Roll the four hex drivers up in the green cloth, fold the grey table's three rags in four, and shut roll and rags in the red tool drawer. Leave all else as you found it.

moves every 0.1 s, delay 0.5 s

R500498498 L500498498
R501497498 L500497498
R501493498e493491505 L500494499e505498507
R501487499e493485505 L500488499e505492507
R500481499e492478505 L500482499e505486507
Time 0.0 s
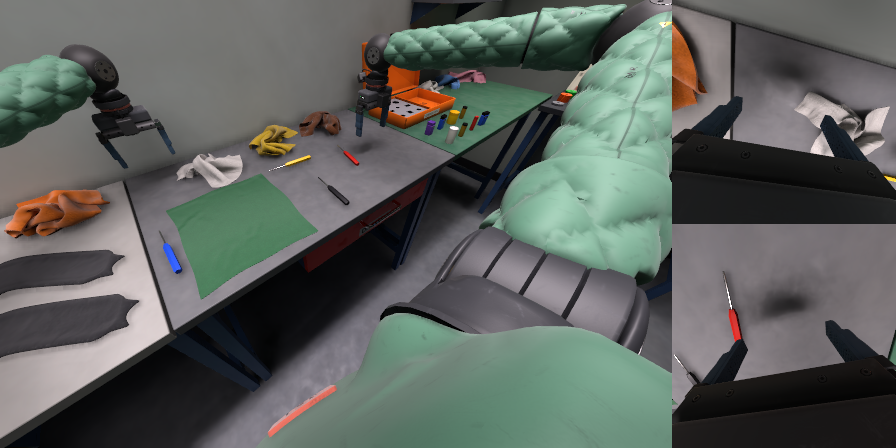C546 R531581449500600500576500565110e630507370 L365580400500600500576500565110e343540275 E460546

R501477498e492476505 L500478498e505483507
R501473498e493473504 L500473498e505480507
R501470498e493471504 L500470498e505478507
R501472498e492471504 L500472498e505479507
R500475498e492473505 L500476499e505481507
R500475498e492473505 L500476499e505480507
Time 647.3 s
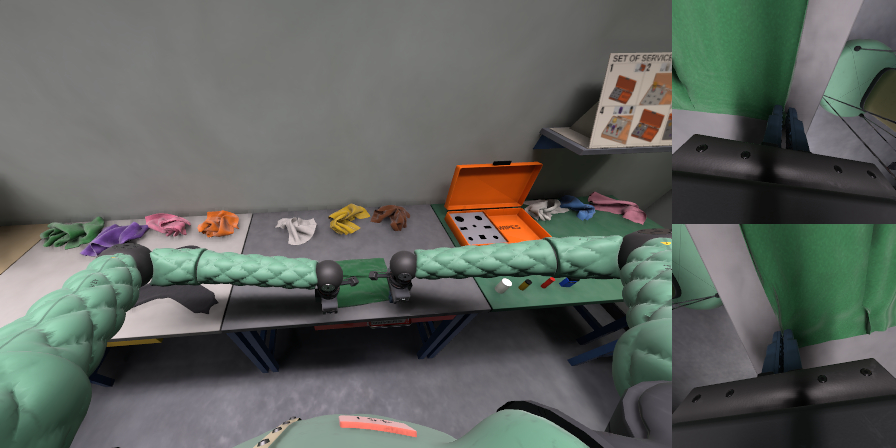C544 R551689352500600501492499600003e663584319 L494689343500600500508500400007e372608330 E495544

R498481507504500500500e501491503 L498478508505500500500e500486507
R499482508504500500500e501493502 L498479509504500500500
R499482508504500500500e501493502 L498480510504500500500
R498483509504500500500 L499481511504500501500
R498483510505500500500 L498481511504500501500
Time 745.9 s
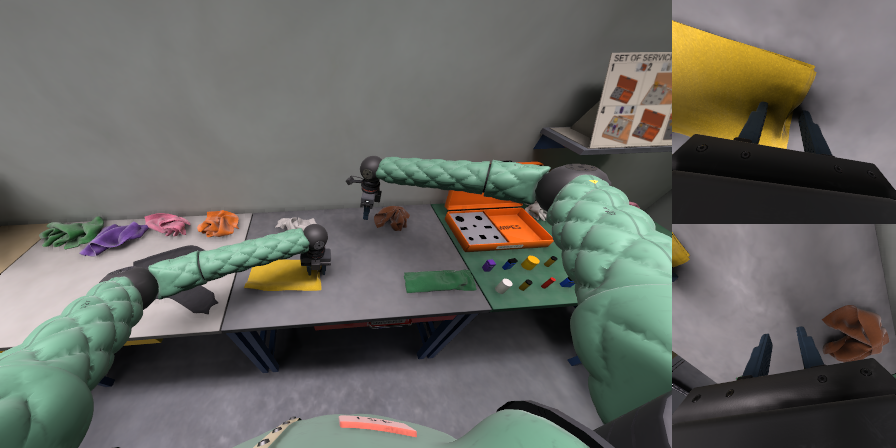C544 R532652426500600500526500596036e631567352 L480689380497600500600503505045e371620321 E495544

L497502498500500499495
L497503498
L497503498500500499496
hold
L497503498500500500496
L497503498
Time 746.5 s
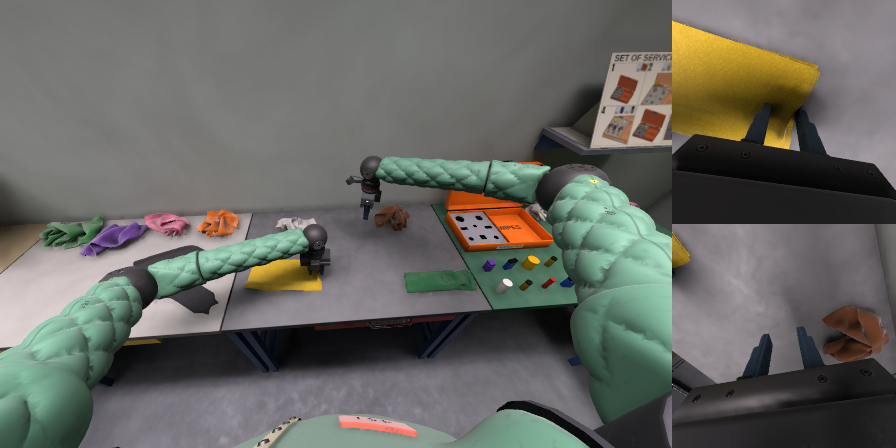C544 R532652426500600500526500596036e631567352 L480689380497600500600503505031e371620320 E495544

L497503498500500500497
L497503498
L497503498500500499496
L497503498
L497503498500501500496
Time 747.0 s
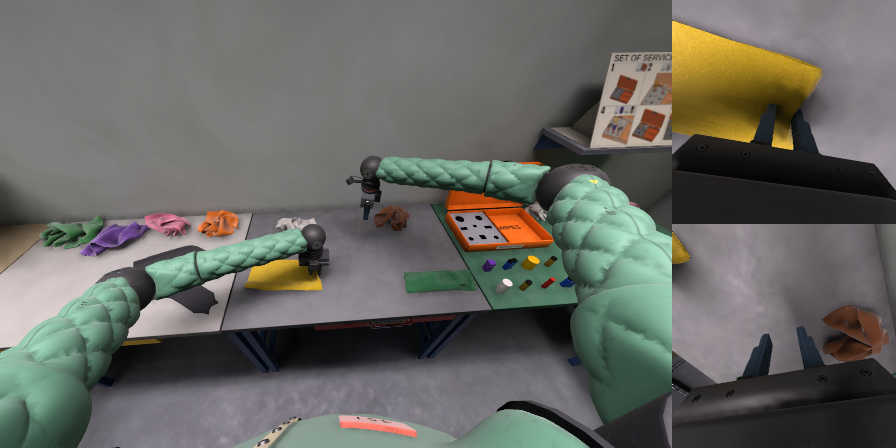C544 R532652426500600500526500596036e631567352 L479689380496600500600504505022e370620320 E495544

L497503498
L497503498500500500497
L497503498
L497503498500500499497
L497503498
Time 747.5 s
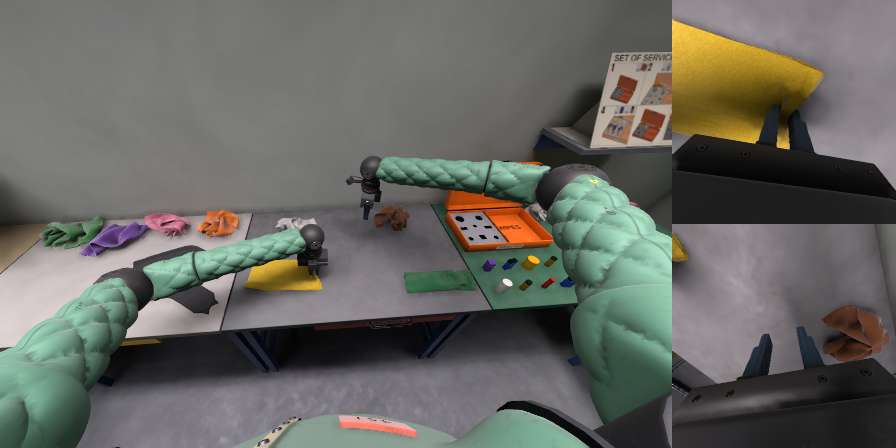C544 R532652426500600500526500596036e631567352 L477689380497600500600503504011e369619320 E495544

L496503498500500500500
L496503498
L496503498
L497503498500500500490
hold
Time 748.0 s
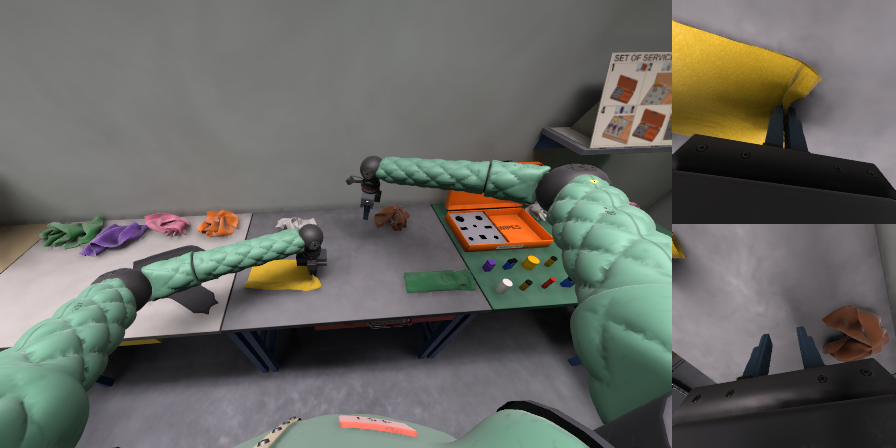C544 R532652426500600500526500596036e631567352 L477689380497600500600503504004e368619319 E495544

hold
hold
hold
L498501498
L497499498500500501500
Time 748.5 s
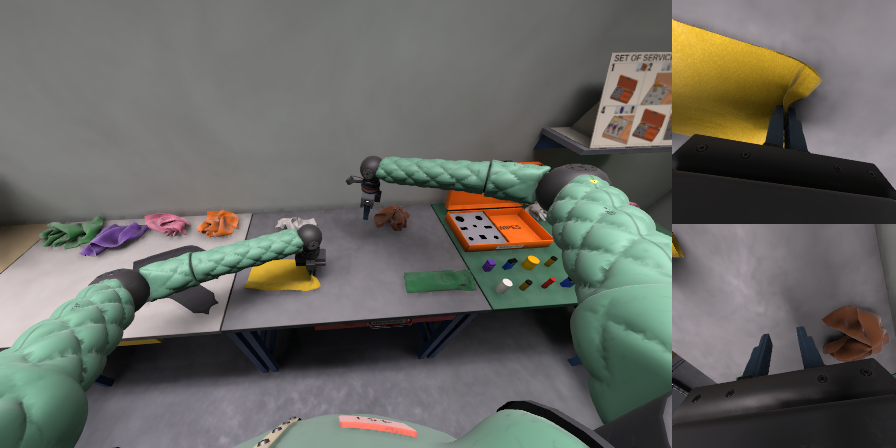C544 R532652426500600500526500596036e631567352 L476689380497600500600503504004e368619319 E495544

L497494499500501502500e503495506
L497488499500501502500e502492508
L496482499500501502500
L495481498500502503500
L495480499
L495482499500501502500
L492482499
L491482499
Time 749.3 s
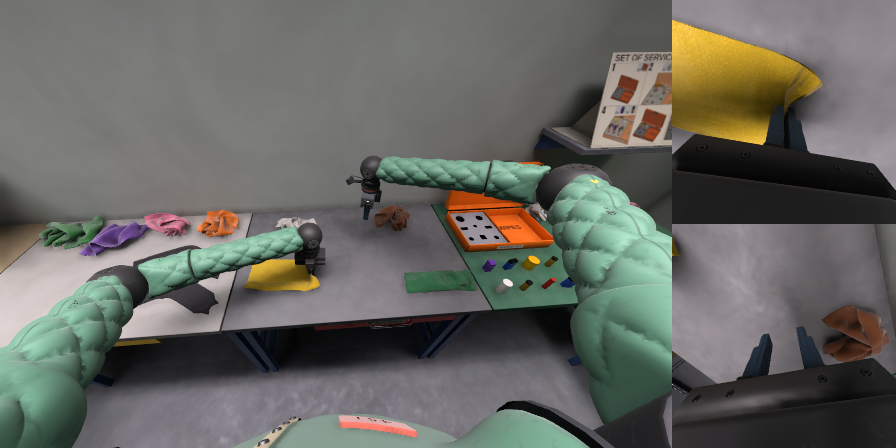C544 R532652426500600500526500596036e631567352 L475685379495600500600505503004e367616320 E495544

L489482499
L488482499
L487484499
L487485499
L485486499
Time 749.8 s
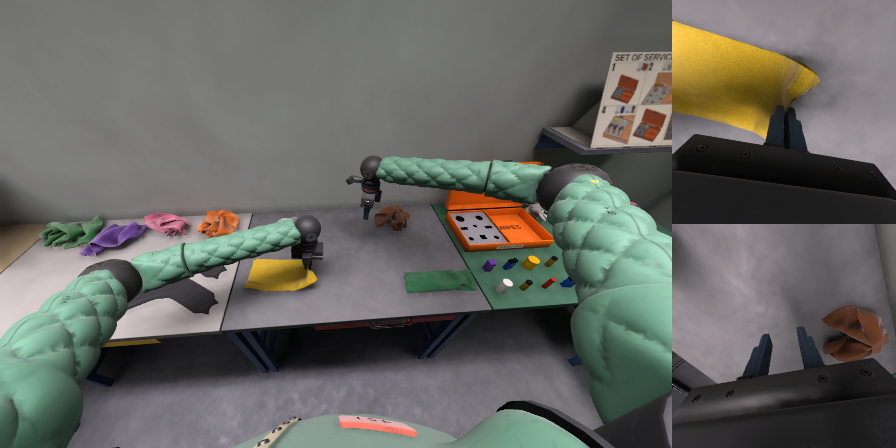C544 R532652426500600500526500596036e631567352 L472676379492600500600508501004e364612321 E495544

L485488499
L486490499500500498500e490492496
L486491499500500496500
L485492500500500495500
L484493499500500494500
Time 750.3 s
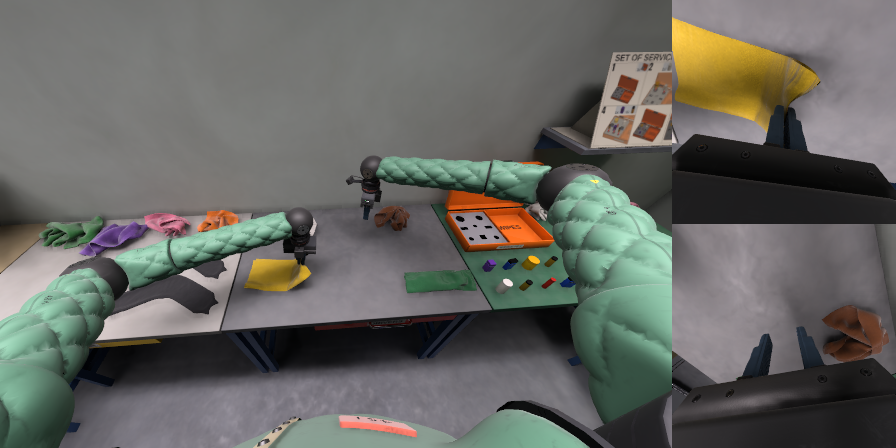C544 R532652426500600500526500596036e632567352 L465669379492600500600508501004e359608319 E495544

L483493499500500494500
L483494498500500495500
L484495499500500495500
L486496499500500495500
L490497499
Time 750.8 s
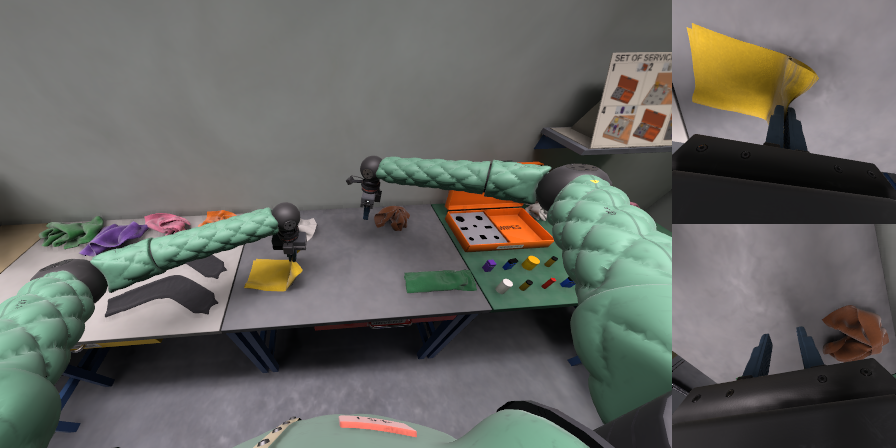C544 R532652426500600500526500596036e632567352 L458665379499600500600501501004e351605313 E495544

L493498499500500498500
hold
L499499499
hold
hold
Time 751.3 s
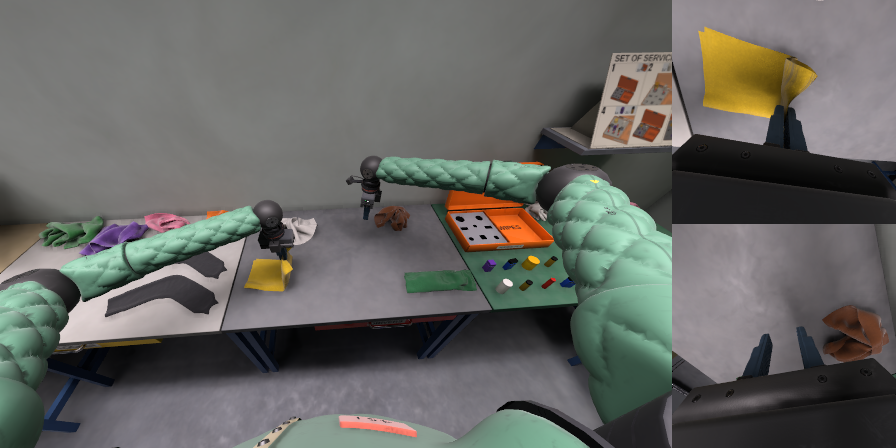C544 R532652426500600500526500596036e632567352 L451663379507600500600493501004e344603307 E495544

hold
hold
L502498499
hold
hold
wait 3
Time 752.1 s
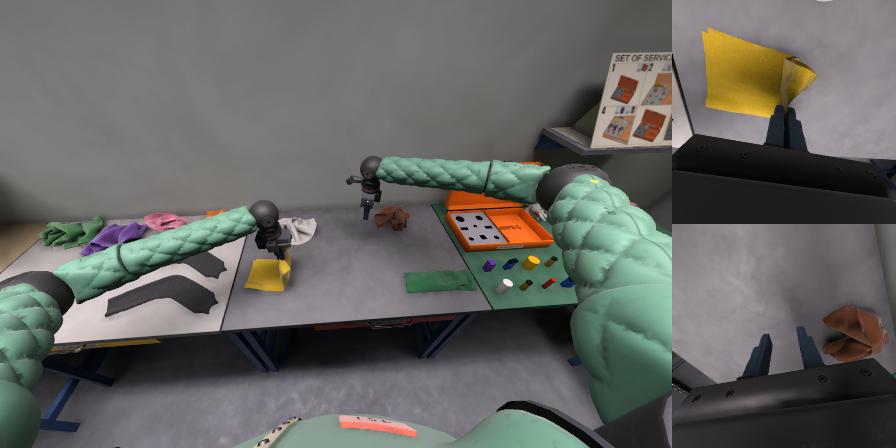C544 R532652426500600500526500596036e632567352 L450663379508600500600492501004e343603306 E495544

L498499499500500499500
L497499499500500498500
L494500499500500496500
L491501498501500495500
L488502498501500494500
L486503499500500493500
L487503499500500492500
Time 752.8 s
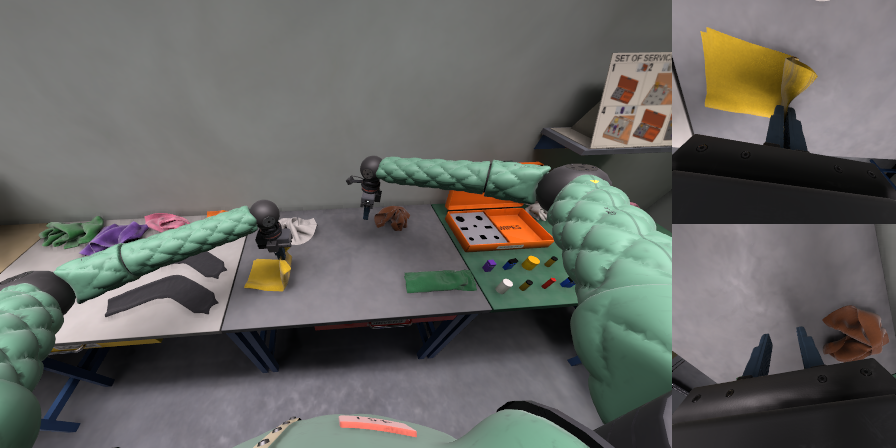C544 R532652426500600500526500596036e632567352 L450663379508600500600492501004e342603305 E495544

L487503499500500491500
L488504499500500491500
L488505499500500492500
L489505499501500492500e494499490
L489505499501500492500e494499490
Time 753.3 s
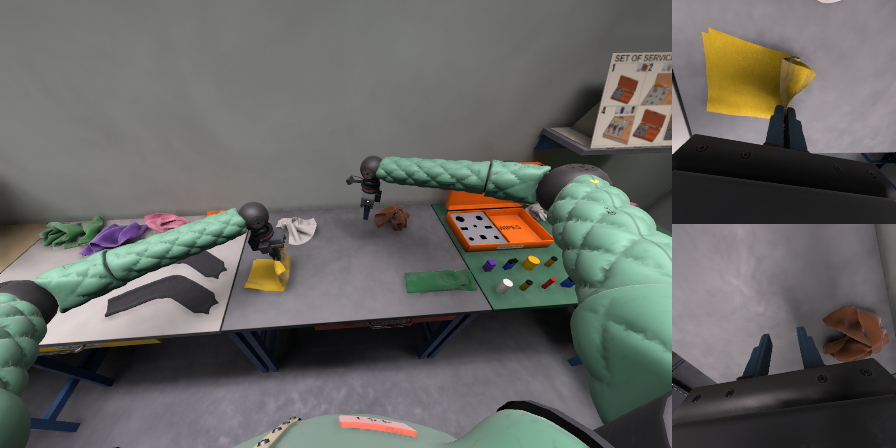C544 R532652426500600500526500596036e632567352 L445665379518598500598482501004e337602297 E495544

L489505499500500493500e496502491
L489506498500500494500
L489507499500500494500
L490508499500500494500
L491509499500500494500
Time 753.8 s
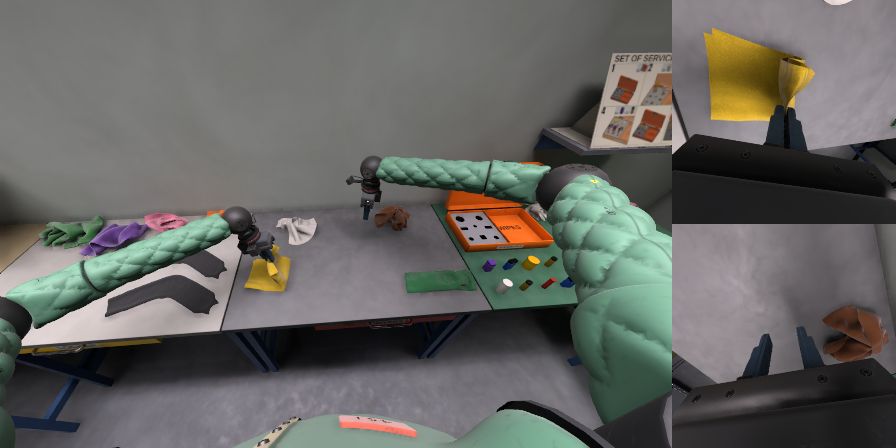C544 R532652426500600500526500596036e632567352 L438668379532595501595468501004e331602289 E495544

L491509499501500494500
L490509499501500494500
L491509499500500493500
L493511499500500494500
L493511500500500495500
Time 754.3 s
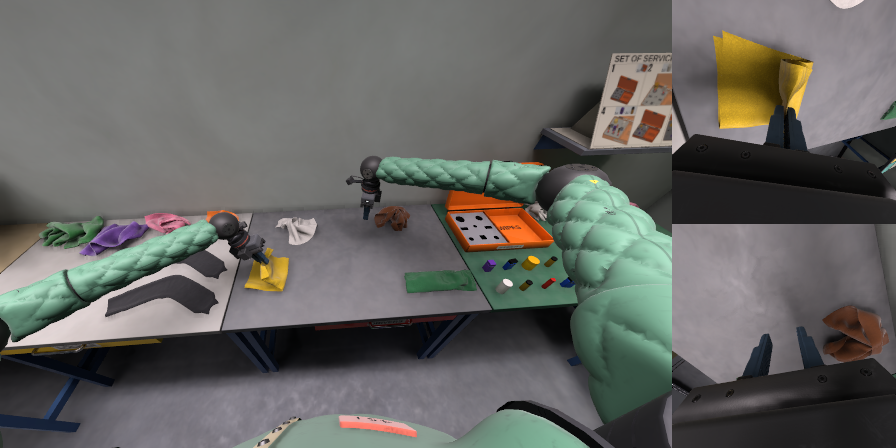C544 R532652426500600500526500596036e632567352 L433672379543590500590457501004e328603282 E495544

L494511499500500496500
L494510499500500496500
L495510499501500497500
L496509499501500497500
L498507499
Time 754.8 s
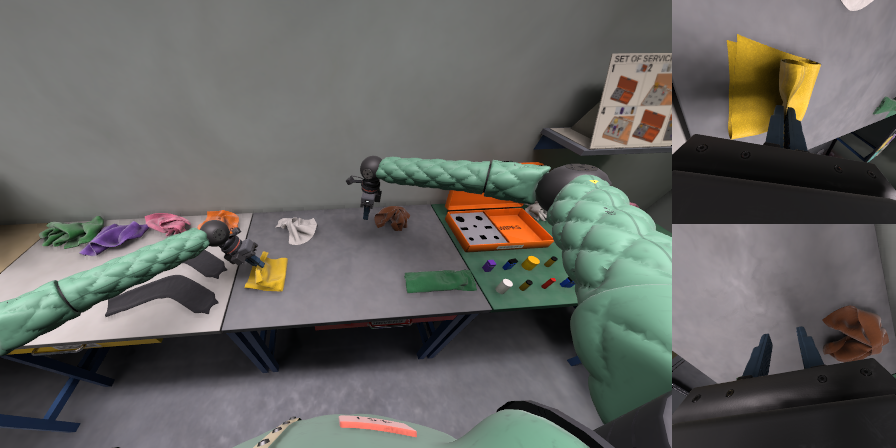C544 R532652426500600500526500596036e632567352 L428678380552585501585448501004e327605277 E495544

L499504499
hold
hold
hold
hold
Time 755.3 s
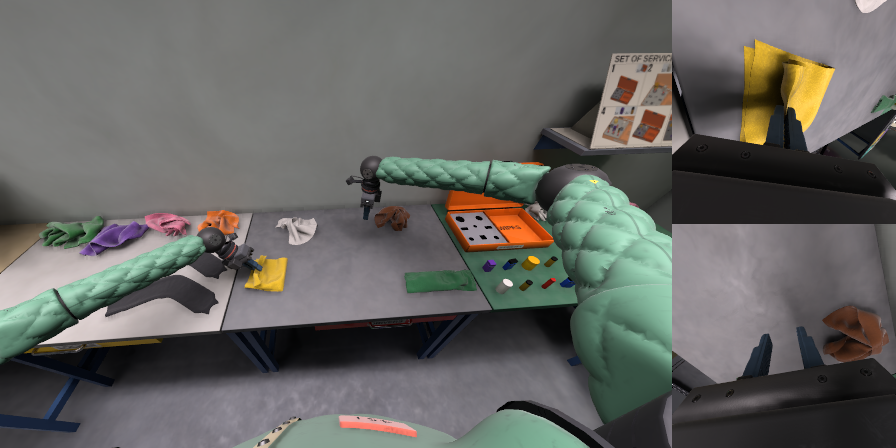C544 R532652426500600500526500596036e632567352 L425683380558582501582442500004e327607275 E495544

L501496499500500500510
L500495499500500500520
L500494499
L500494499500500500527
L499494499
L497495499500500500506
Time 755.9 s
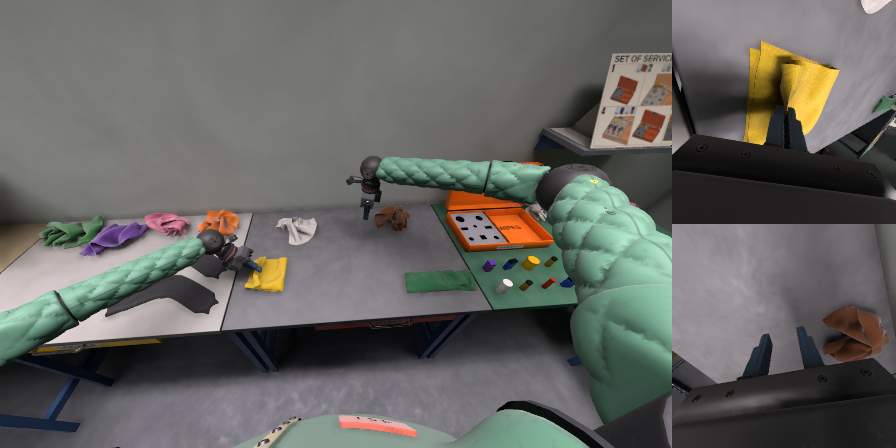C544 R532652426500600500526500596036e632567352 L425684379558582501582442500004e327607275 E495544

L496495499
L496496500
L498497500
hold
hold
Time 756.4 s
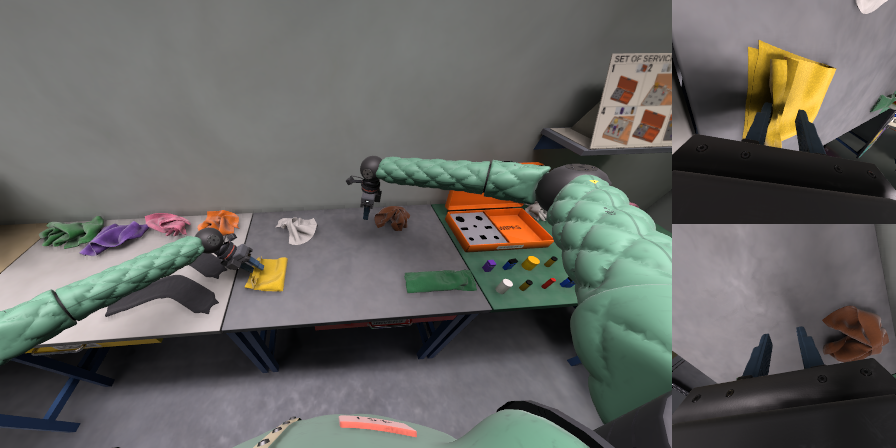C544 R532652426500600500526500596036e632567352 L424682379558582501582442500040e327606274 E495544

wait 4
L502498499
hold
L501498499
hold
L501498499500500501500
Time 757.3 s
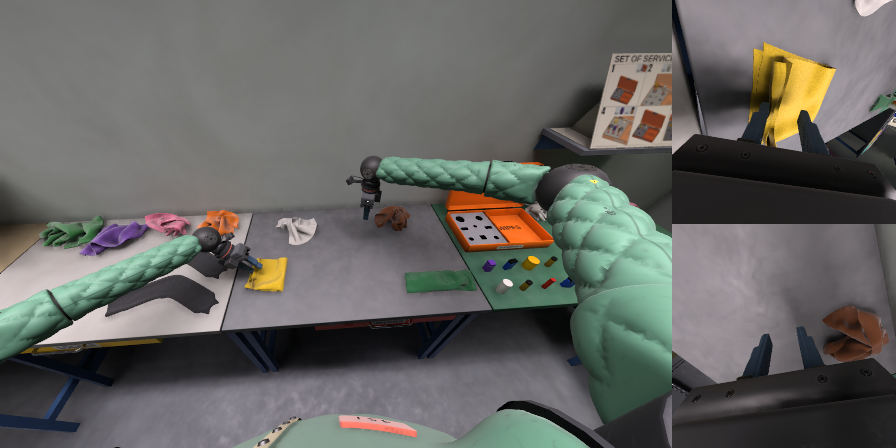C544 R532652426500600500526500596036e632567352 L423682380558582501582442500040e326605274 E495544

L502499499500500502500
L503499499500500506500
L503500499500500510500
L503501499500500513500
L502503498500500515500e508498520
L501502498500500516500
L499502498500500517500
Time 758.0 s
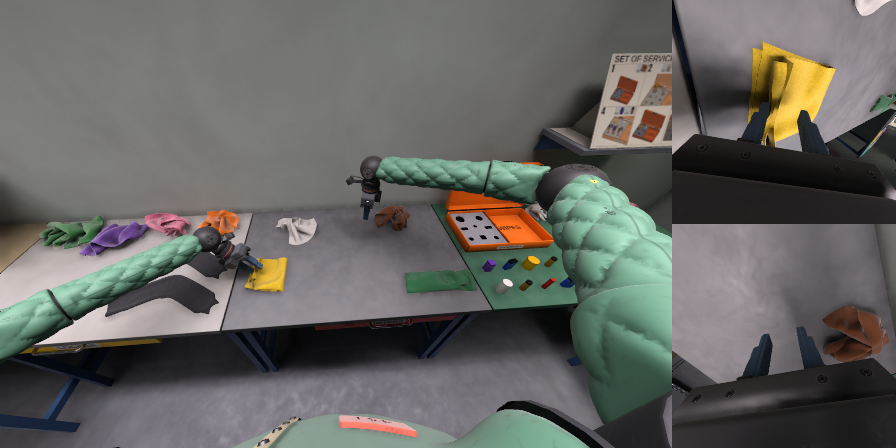C544 R532652426500600500526500596036e632567352 L423682379556583501583444501040e327605275 E495544

L496503498500500518500
L493504499500500517500
L489505499500500517500
L486505499499500517500
L484502499500500514500
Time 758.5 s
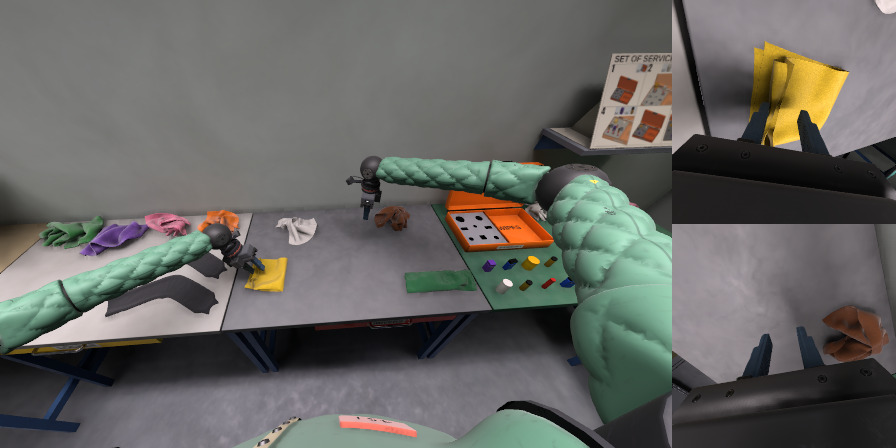C544 R532652426500600500526500596036e632567352 L423683379534594501594466501040e328603282 E495544

L484501498500500509500
L484500497500500505500
L483499498500500503500
L484499499500500502500e499495502
L487499499
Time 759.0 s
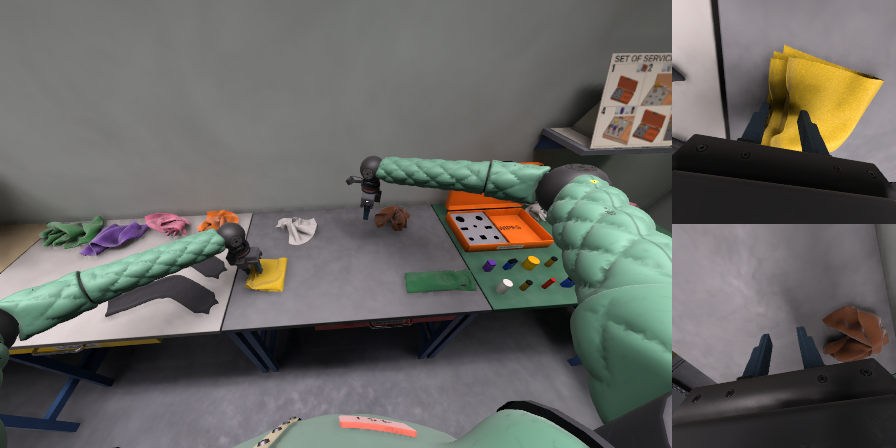C544 R532652426500600500526500596036e632567352 L418686379506600500600494501040e331603288 E495544

L491498500500500501500
L494497500
L497494502
L498492503500500499500
L499490504
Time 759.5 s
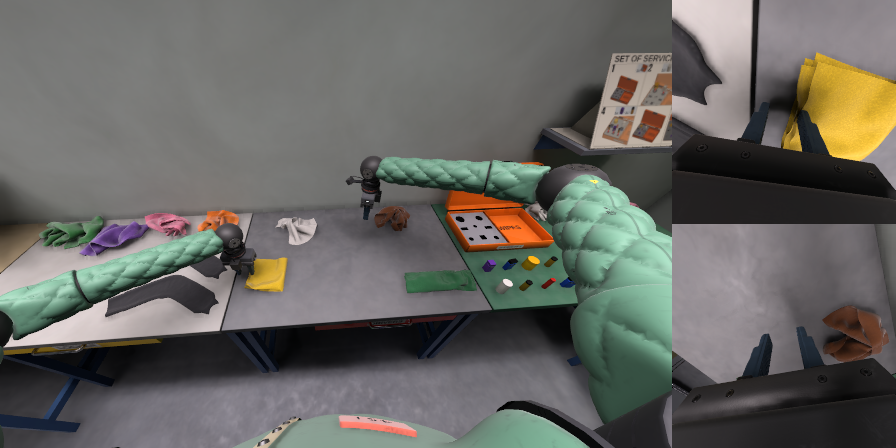C544 R532652426500600500526500596036e632567352 L409687379498600500600502501040e329600286 E495544

L499487505
L499485507500500499497
L499483508500500499497
L499482508500500499500
L500482508
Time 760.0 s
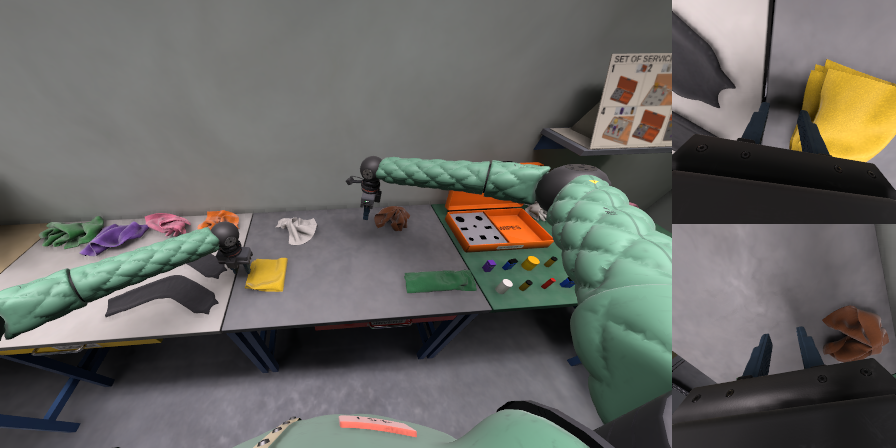C544 R532652426500600500526500596036e632568352 L407685380498600500600502501040e328598286 E495544

L501485506
L501490504
L501494502
hold
hold
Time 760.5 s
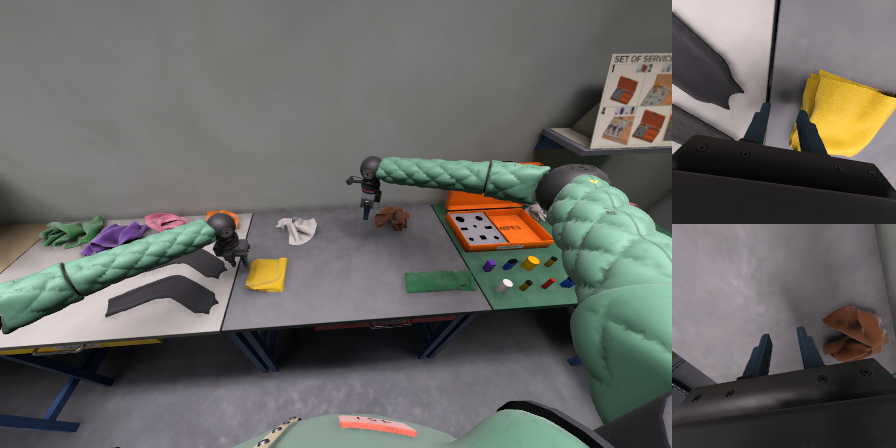C544 R532652426500600500526500596036e632568352 L406678384500600500600500501037e328596287 E495544

hold
R497499499500501500500 L501497500500501499500
R492499498500503500500 L500496502500503499500
R483499497500506500500 L500494506500507500500
R476499497500509500500 L500492509500511500500
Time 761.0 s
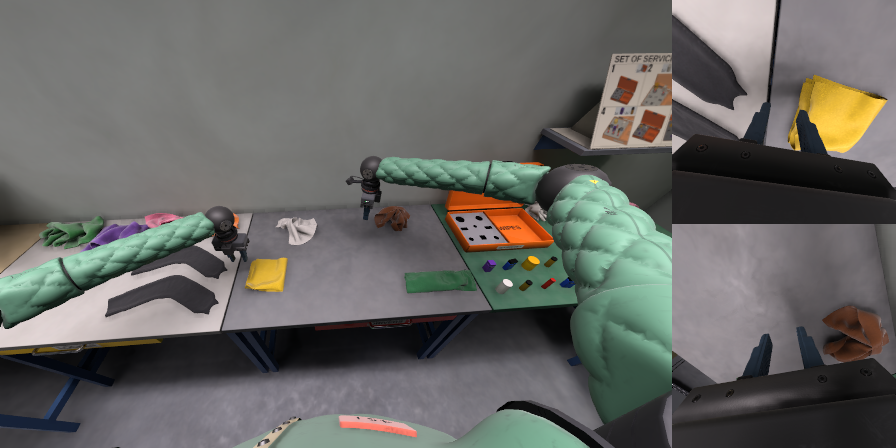C544 R532652426500600500526500596036e632568352 L406675386500600500600500501037e328595288 E495544

R468500497500511500500 L500490511500513500500
R464501496501513500500e468507516 L499489513501515500500
R464501496501513500500e468507515 L500490513501516500500
R465501497500513500500e467508514 L500489514500516501500
R465503496500513500500e465510514 L500489515500517501500
R466503497500513500500e465510513 L500491515500516500497
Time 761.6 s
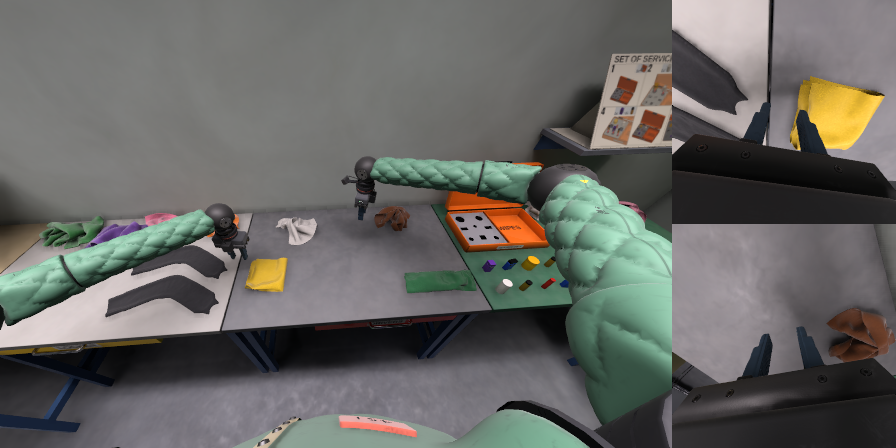C544 R524652426500600500536500593036e625569356 L405672389501600500599499489037e329594290 E495544

R466504497500514500500e466512511 L500492515500516500500
R467504497500514500500e466511510 L499492515500516500500
R467505497501513501500e465511510 L500492515500517500500
R467504497501513501500 L500492515501516500500
R470505497500513500500 L500494515501516500500
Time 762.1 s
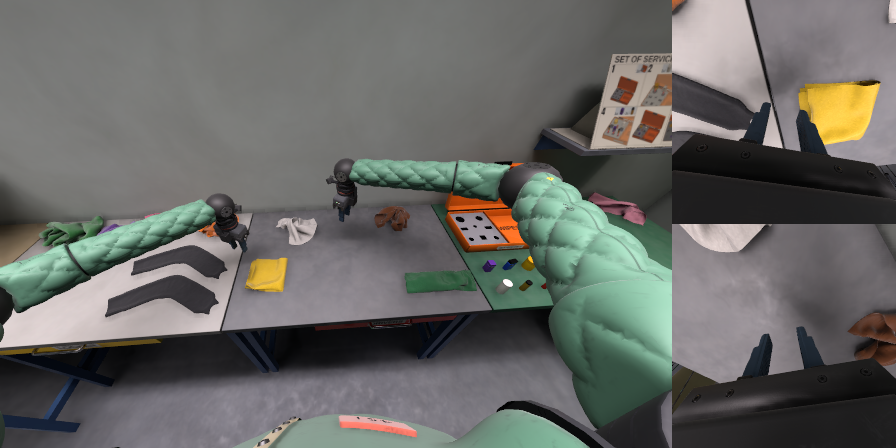C544 R506654424500600500556500583036e612572362 L405668396501600500592499461037e331592295 E495544

R470505497500513500500 L499495515500516500500
R469506497500513500500 L500496516500516501500e513498519
R470506498501513500500 L501497516500516501500
R471507498501513500500 L501498517500516500500
R473508498500512501500e466511504 L501498517501516500500
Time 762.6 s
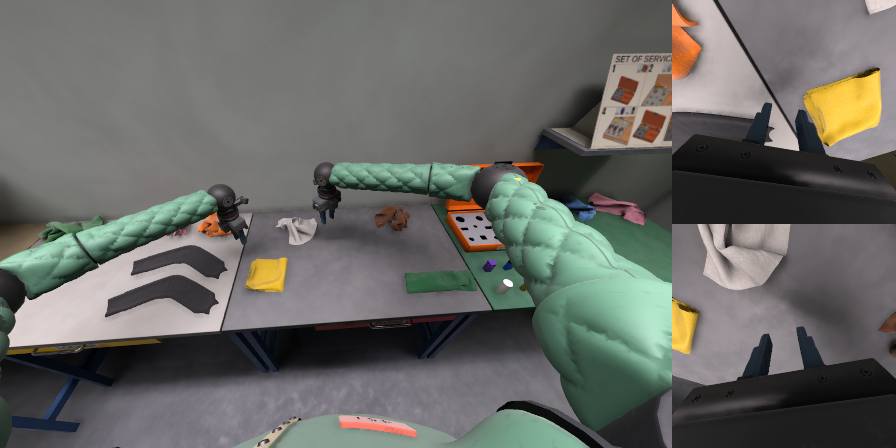C544 R489657423500600500574500567036e598576366 L405665404501600500578499437034e334590300 E495544

R473510497500512501500 L503497517501516500500
R474511498500512500500 L503498516500516500500
R474513498500512500500 L504498517500516500500
R474514499501511500500 L505498518501516500500
R476515499501511500500 L505498518501516501500
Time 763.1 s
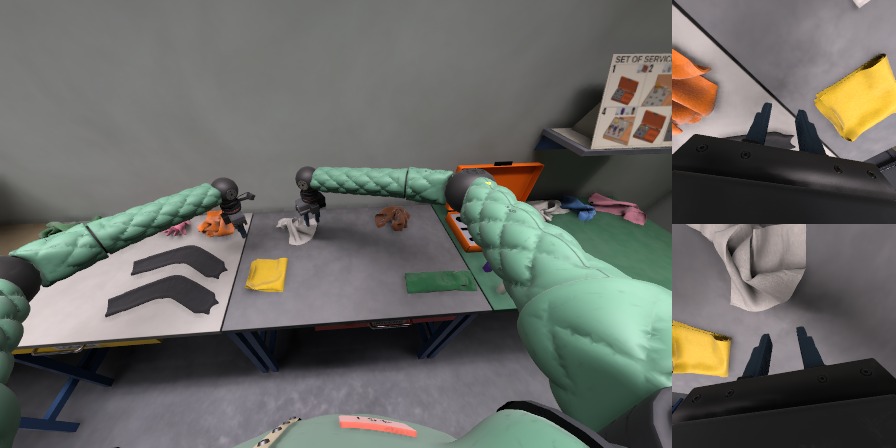C544 R473661423501600500588499548036e584580368 L404665413501600499556499417034e338589307 E495544

R477515498500512500500e465514497 L505498517500515501500
R479514498500511501500e467512497 L506498516500514500500
R482512499501509501500 L505498514500512500500
R488508499501506500500 L504498510501509500500
R493505499500504500500 L503497506501506500500
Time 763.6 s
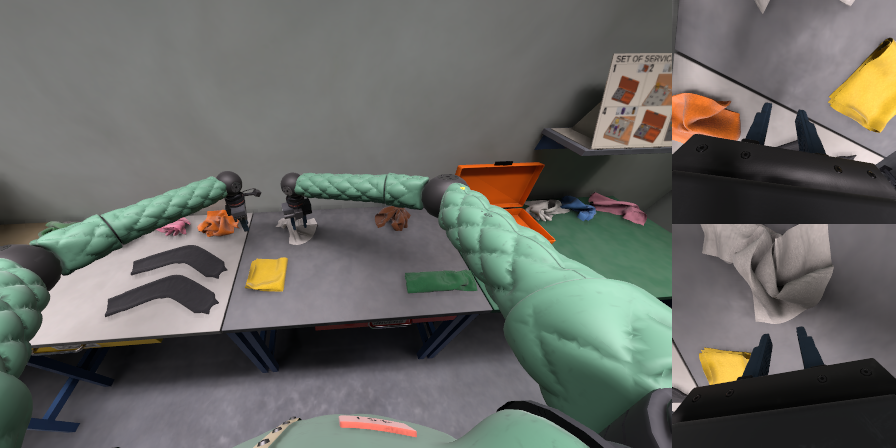C544 R459668422501600500596499529036e570586368 L406664422501600500530499405034e344588314 E495544

R497501499
hold
hold
hold
hold
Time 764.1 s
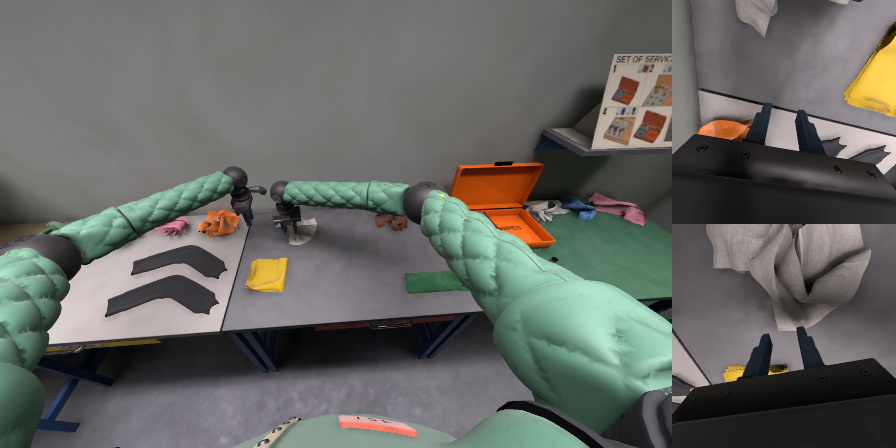C544 R450675422501600500599499513036e561589367 L408665430501600499509499400034e349588318 E495544

hold
R502498499
R503498499
hold
L501498499
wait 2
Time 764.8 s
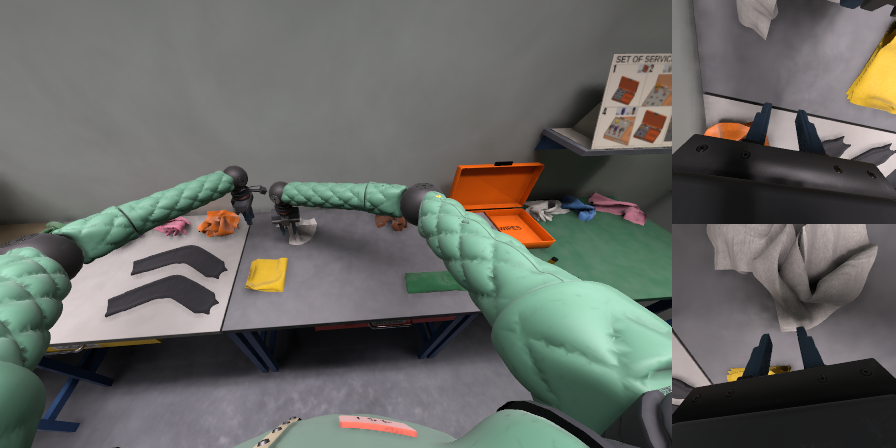C544 R449676422500600500599500512036e560590367 L408664430501600500508500400034e349588319 E495544

R501501499
R501504499501501500500
R501509499
R501512499
R501517499
R500519499500501500500
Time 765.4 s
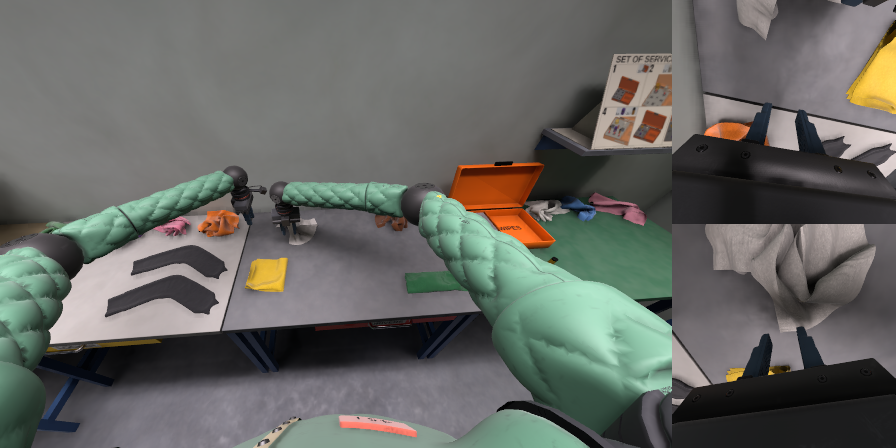C544 R450676422500600500599500512036e561590367 L408665430501600500508500400034e349588319 E495544

R500519499
R500515500
R501510499e486507497
R501506499
hold
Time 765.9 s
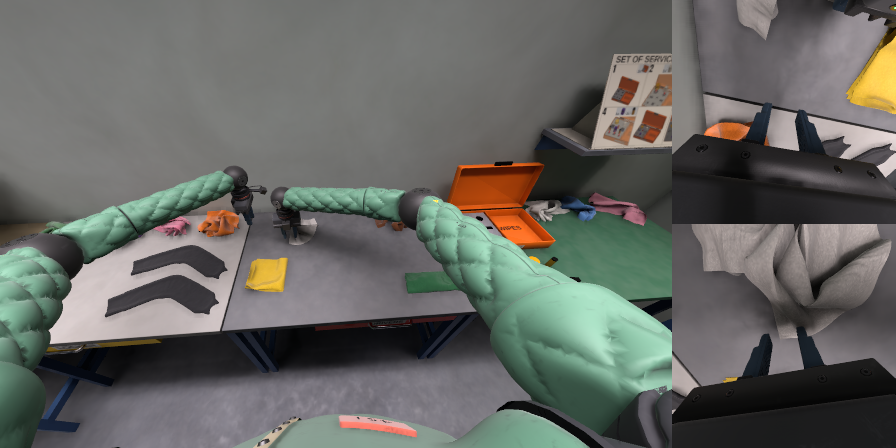C544 R450684422500600500599500511036e559594365 L408664430501600500508500400034e349588319 E495544

R501501499500500500497
R501501499500501500496
hold
R502501499500500500500
hold
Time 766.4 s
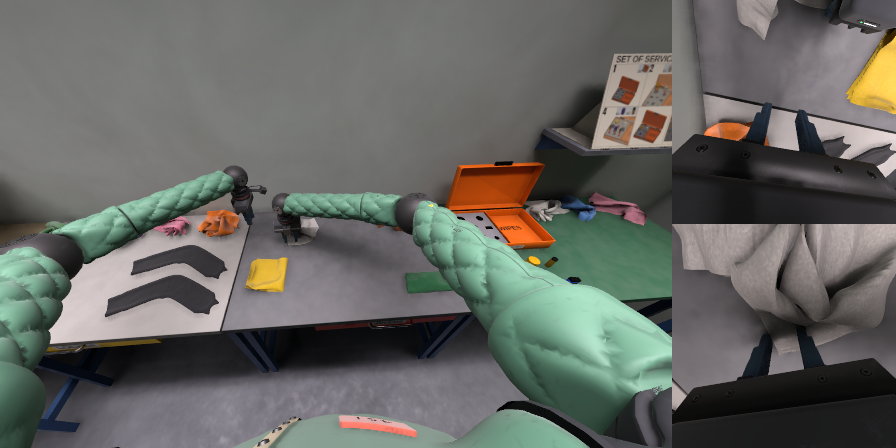C544 R449689423500600500599500510036e557596365 L408664430501600500508500400034e349588319 E495544

hold
R502501499500500500496
hold
R502501499500500500493
R503501499
R503501499500500500494
R503501499
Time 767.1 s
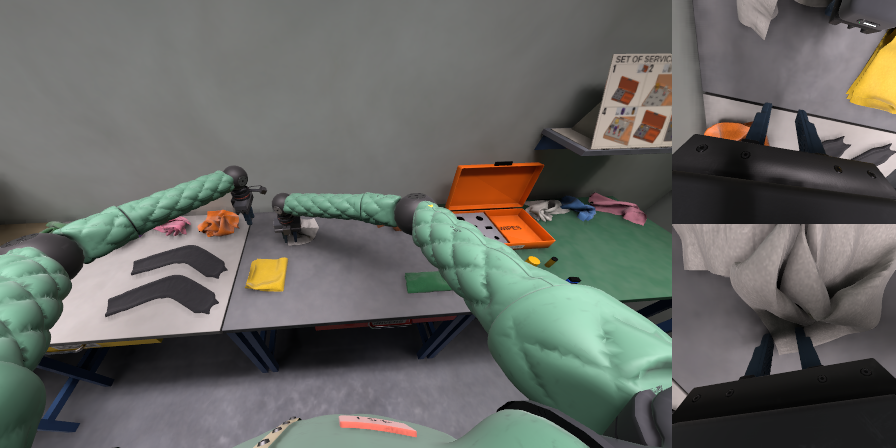C544 R449689423500600500600500510029e557596365 L408664431501600500508500400034e349588319 E495544

R503501499500500500494
hold
R503501498
R502501498500500500497
R503501499
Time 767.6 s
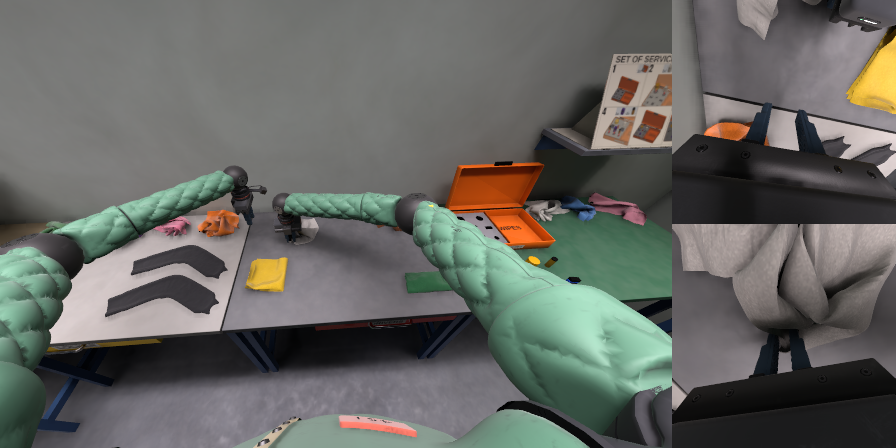C544 R450689423500600500599500510016e557596365 L408664431501600500508500400034e349588319 E495544

hold
R503501499
hold
hold
hold
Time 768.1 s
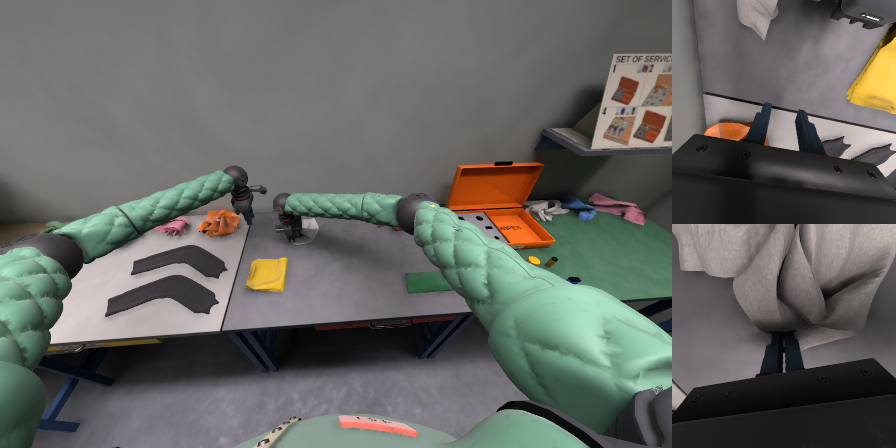C544 R450689423500600500599500510006e558596365 L408664431501600500508500400034e349588319 E495544

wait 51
R503498496500499500500
R505495493500497500500
R509490488500494500495
R512485485500491500500
R517485483500488500500
R521487482500486500500e518494502
R525491483500485500500e521494501
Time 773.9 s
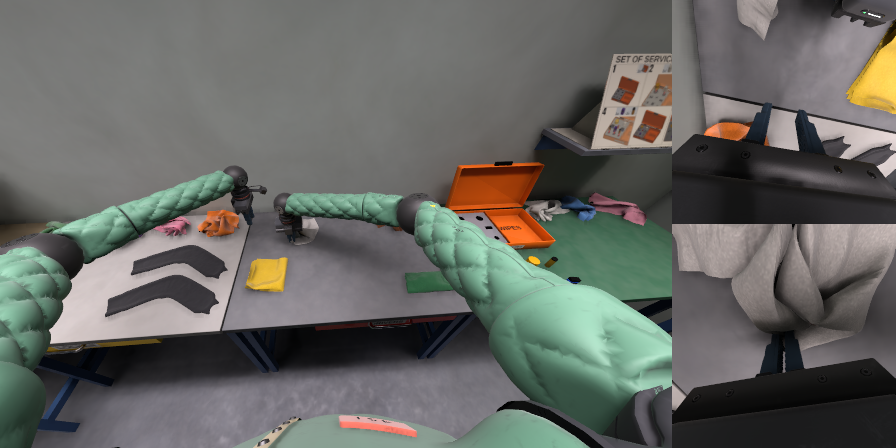C544 R451689422500600500599500511005e560596365 L408664430501600500508500400034e349588319 E495544

R527492485500484500500
R530493486499484500500
R531494488499485500500
R533495489500484500500
R533496489500484500500e524495497
